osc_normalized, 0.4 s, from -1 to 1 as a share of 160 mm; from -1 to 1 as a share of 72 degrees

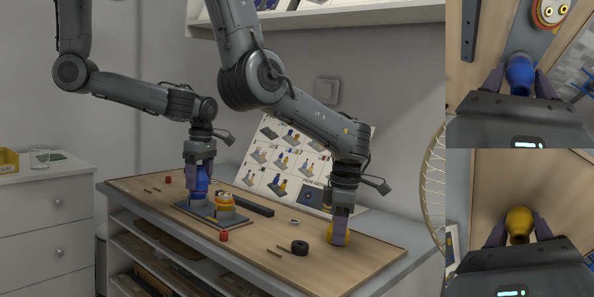R 408 -368 29, 0 0 -100, -84 -54 0, 53. L 270 -3 88, 0 0 -100, -97 -23 0, 63. Base. Camera -390 -792 398, 67 71 -20, 73 -68 6

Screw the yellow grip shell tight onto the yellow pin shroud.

[0.000, 0.000, 0.000, 0.000, 0.000, 0.000, 0.08, -0.001, 0.002, 0.000, -0.001, 0.001, 0.439, 0.51, 0.000, 0.000, 0.000]
